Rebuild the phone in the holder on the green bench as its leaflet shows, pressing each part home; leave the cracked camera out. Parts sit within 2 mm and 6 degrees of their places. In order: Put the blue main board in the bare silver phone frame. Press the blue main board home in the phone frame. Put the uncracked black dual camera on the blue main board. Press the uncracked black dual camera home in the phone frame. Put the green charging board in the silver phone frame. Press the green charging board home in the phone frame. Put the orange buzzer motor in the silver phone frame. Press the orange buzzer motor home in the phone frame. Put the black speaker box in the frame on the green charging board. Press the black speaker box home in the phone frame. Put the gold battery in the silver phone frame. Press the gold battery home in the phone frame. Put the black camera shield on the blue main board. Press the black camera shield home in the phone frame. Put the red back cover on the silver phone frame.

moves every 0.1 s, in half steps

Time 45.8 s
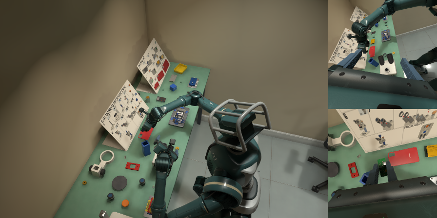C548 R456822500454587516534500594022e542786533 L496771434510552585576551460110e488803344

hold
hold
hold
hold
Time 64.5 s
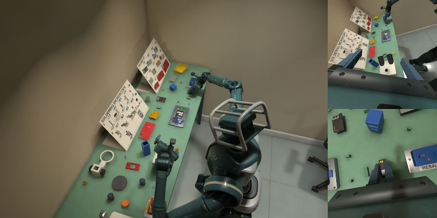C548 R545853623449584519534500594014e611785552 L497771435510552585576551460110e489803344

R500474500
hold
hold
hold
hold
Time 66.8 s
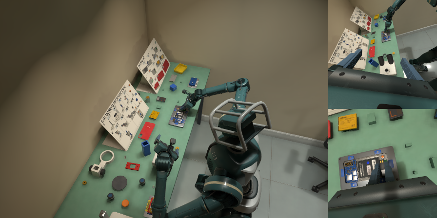C548 R526853573448584517531500595014e620777550 L497771435510552585576551460110e489803344

hold
R500504500
R500510500
R500512500500502500500
R500510500
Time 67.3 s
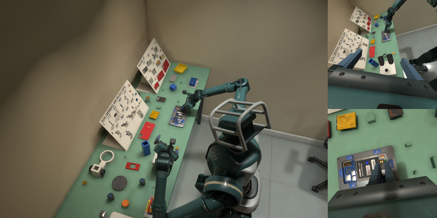C548 R526854573448584518532500595014e620778550 L497771435510552585576551460110e489803344

hold
R500502500
hold
hold
R500500500500500500514
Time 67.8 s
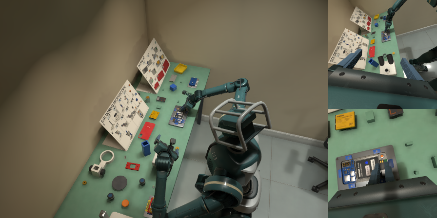C548 R526855573448584518532500595014e620778550 L497771435510552585576551460110e489803344

R500500500500500500505
hold
hold
R500498500
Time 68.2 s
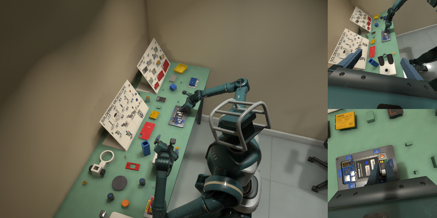C548 R526855573448584518532500595019e620778550 L497771435510552585576551460110e489803344

R500496500
hold
R500498500
R500498500500500500481
hold
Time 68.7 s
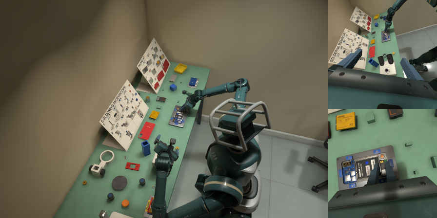C548 R526855573448584518532500595018e620778550 L497771435510552585576551460110e489803344

hold
hold
R500502500
R500506500
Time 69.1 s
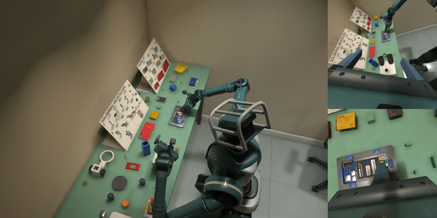C548 R526854573448584518532500595000e620778550 L497771435510552585576551460110e489803344

R500512500
hold
hold
hold
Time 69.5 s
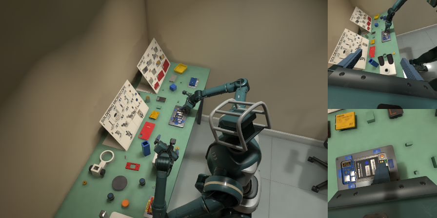C548 R526855573448583518532500595000e620778550 L497771435510552585576551460110e489803344

R489492497
R473476494499500498540
R448466491500502500540
R433468488500504500540
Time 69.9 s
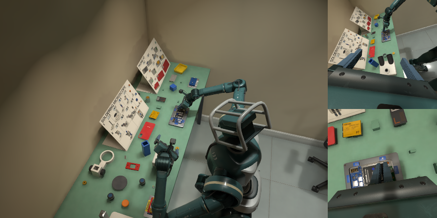C548 R517850571448584518533500594012e617780551 L497771435510552585576551460110e489803344

R417476484500504500540
R408480481500502500540
R404486480500504500540e414540508
R404492480500504500540
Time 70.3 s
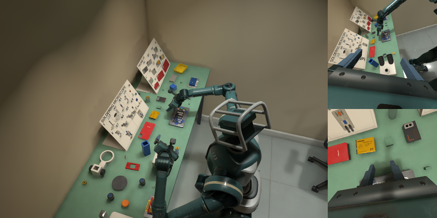C548 R497847567449584519535500593048e601790553 L497771435510552585576551460110e489803344

R404498480502504501540
R408506481500504500540
R415514483500504500535
R427522485
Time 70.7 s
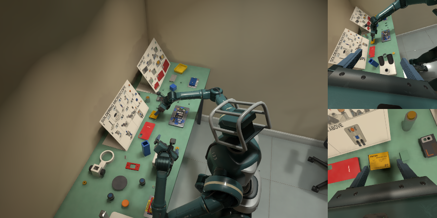C548 R477849563450584520538500593084e580797551 L497771435510552585576551460110e489803345

R449524489
R469522493
R484512497
hold
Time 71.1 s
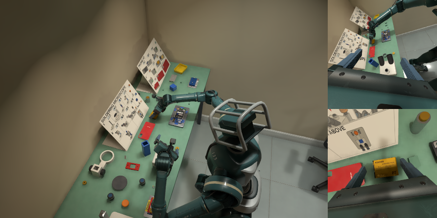C548 R471852562450584521538500593097e572801548 L497771435510552585576551460110e489803345

R500500500500502500500
hold
hold
R503512505500504500500
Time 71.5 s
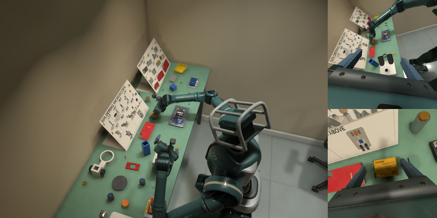C548 R471852562450584521539500592097e572801548 L497771435510552585576551460110e489803345

R504522507500508500500
R505526506500506500500
R501522502
R499512502
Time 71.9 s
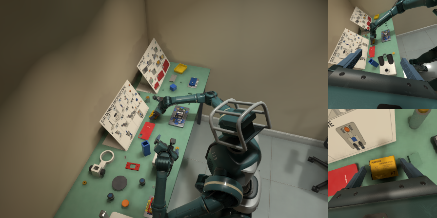C548 R471857563451584523542500591097e572802547 L497771435510552585576551460110e489803345

hold
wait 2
R500498500500502500473
hold
hold
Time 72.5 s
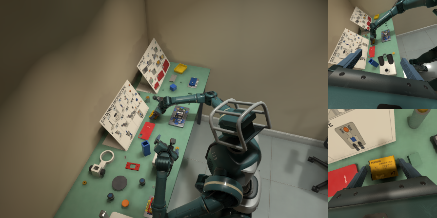C548 R471857564451584524543500590087e572803547 L497771435510552585576551460110e489803345

hold
hold
hold
R500498500
R500484500500498500493
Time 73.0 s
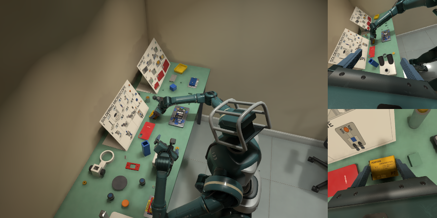C548 R471857563451584523543500590075e572803547 L497771435510552585576551460110e489803345

R500468500500498500504
R500464500
R500470500
R500482500
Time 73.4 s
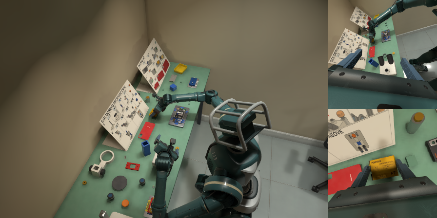C548 R471851563451584523542500591075e572800548 L497771435510552585576551460110e489803345

hold
hold
hold
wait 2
R519494499500498500500
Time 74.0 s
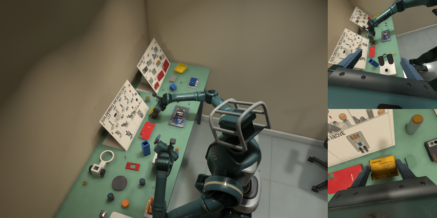C548 R472850563451584523542500591075e572800548 L497771435510552585576551460110e489803345

R540486499500494500500
R563484500500494500500
R580488499500494500500
R592492500500494500500
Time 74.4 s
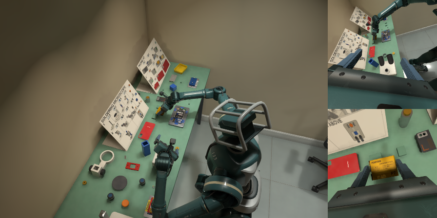C548 R484847563450584521538499592075e586796552 L497771435510552585576551460110e489803345

R598494500500494500500
R601500499500494500500
R601506499
R592516500499496498500
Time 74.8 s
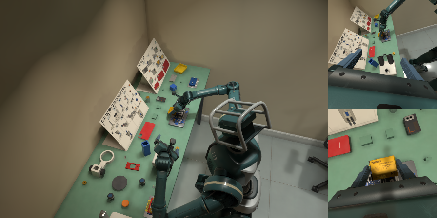C548 R509847562449584519535499594075e607787553 L497771435510552585576551460110e489803345

R575524500
R554526500
R535524500
R516514501
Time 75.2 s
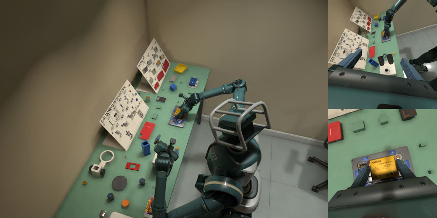C548 R519852562449584518534500594075e617781551 L497771435510552585576551460110e489803345

hold
hold
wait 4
R498506499
R498512499
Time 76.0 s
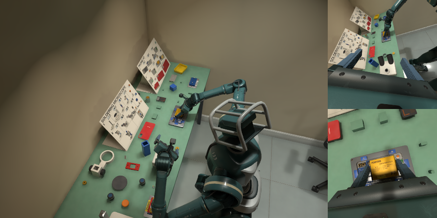C548 R519853562449584518534499594075e616781551 L497771435510552585576551460110e489803345

R500514500
R501510498
R501506498
hold
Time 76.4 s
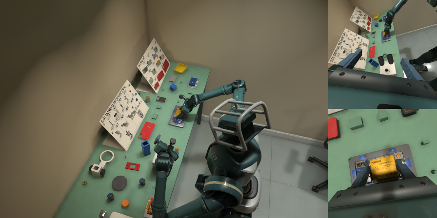C548 R519855562449584519534499594075e616781551 L497771435510552585576551460110e489803345

R500500500
hold
R500500500500500500514
R500500500500500500505
hold
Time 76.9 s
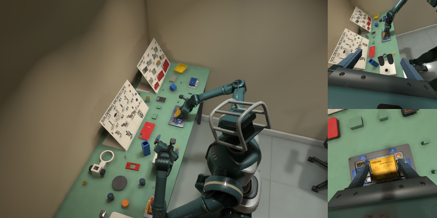C548 R519855562449584518533500594082e616781551 L497771435510552585576551460110e489803345

R500498500
R500496500
hold
hold
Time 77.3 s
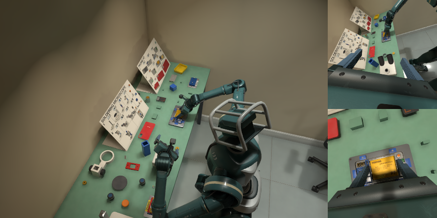C548 R520855562450584518533500594080e616781551 L497771435510552585576551460110e489803345

R498500499500500500470
hold
hold
hold
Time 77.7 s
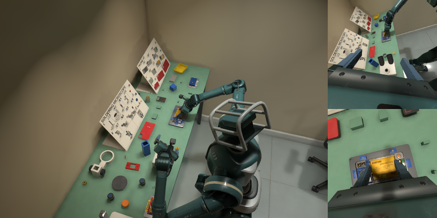C548 R519855562450584518533499594061e616781551 L497771435510552585576551460110e489803345

hold
hold
hold
R500506500
R500510500
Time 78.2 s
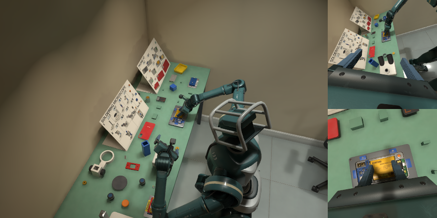C548 R519855562449584518533499594050e616782551 L497771435510552585576551460110e489803345

R502508501
R502506501500500500500
hold
hold
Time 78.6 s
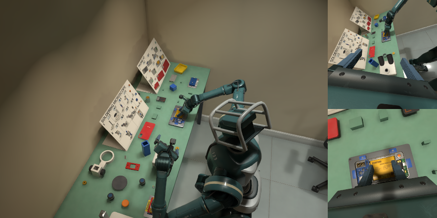C548 R519855562449584519533500594050e616781551 L497771435510552585576551460110e489803344

R493492510
R483478522500498500516
R466468538
R455468553500498500500
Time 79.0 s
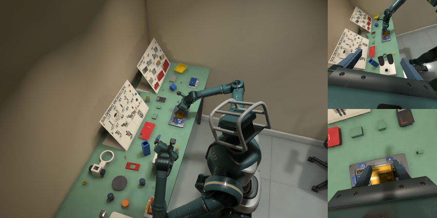C548 R514851568449584518533500595065e614783552 L497771435510552585576551460110e489803345

R445476565
R439484572500498500500
R437488573500498500500e434530505
R436494575500498500500e420526503
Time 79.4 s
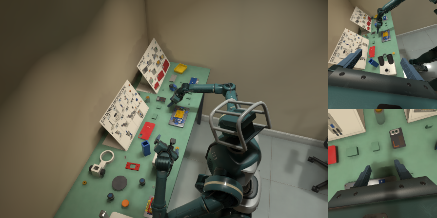C548 R501847585449584517531500595066e601790553 L497771435510552585576551460110e489803344

R435500577e416532496
R438508575502498501500e409530490
R445516567
R452522557501498502500
